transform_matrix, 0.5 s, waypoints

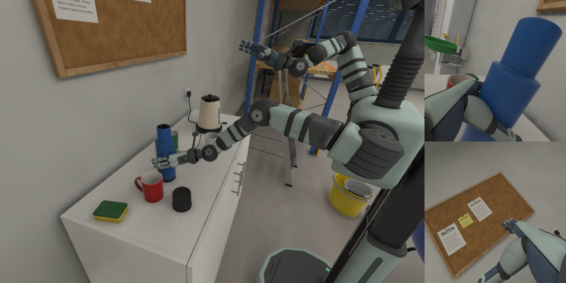R 512 34 538, 52 85 11, 81 -53 24, 81, tips 13 -31 89, 18 110 89, 3 111 91, -11 111 88. L 722 295 114, 95 -5 -30, -5 -100 1, 81, tips 13 15 101, 18 -92 103, 3 -92 104, -10 -93 101. Camera 174 779 589, 47 -74 -49, -83 -56 5
right matrix: -0.260 0.814 0.519 0.512 0.030 -0.530 0.847 0.034 0.965 0.236 0.114 0.538; gripper: 0.081; thumb: 0.013 -0.031 0.089; index: 0.018 0.110 0.089; middle: 0.003 0.111 0.091; ring: -0.011 0.111 0.088
left matrix: 0.297 -0.054 0.953 0.722 -0.006 -0.998 -0.054 0.295 0.955 0.010 -0.297 0.114; gripper: 0.081; thumb: 0.013 0.015 0.101; index: 0.018 -0.092 0.103; middle: 0.003 -0.092 0.104; ring: -0.010 -0.093 0.101

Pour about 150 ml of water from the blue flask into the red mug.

right index: 0.018 0.111 0.089; middle: 0.003 0.110 0.092
left matrix: 0.298 -0.055 0.953 0.722 -0.007 -0.998 -0.055 0.295 0.954 0.010 -0.298 0.115; thumb: 0.013 0.013 0.102; index: 0.018 -0.088 0.105; middle: 0.003 -0.088 0.106; ring: -0.010 -0.088 0.102
